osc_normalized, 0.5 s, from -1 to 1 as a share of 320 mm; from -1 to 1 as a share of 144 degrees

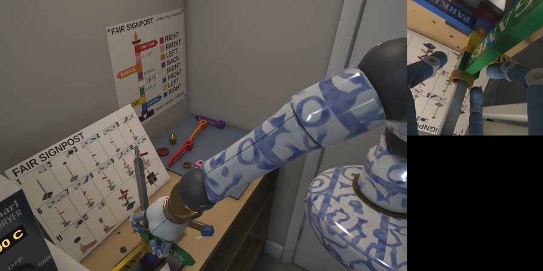R 505 348 153, 55 -2 -84, 7 100 2, 46, tips 0 -47 148, 20 13 141, -19 13 140. Base. Camera 167 670 715, 44 -72 -54, -85 -52 1

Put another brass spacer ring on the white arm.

[-0.101, -0.010, 0.070, 0.000, 0.000, 0.000, -0.11, 0.000, -0.002, -0.004, 0.018, 0.009, 0.028, -0.018, 0.011, 0.028, 0.000, 0.000, 0.000]
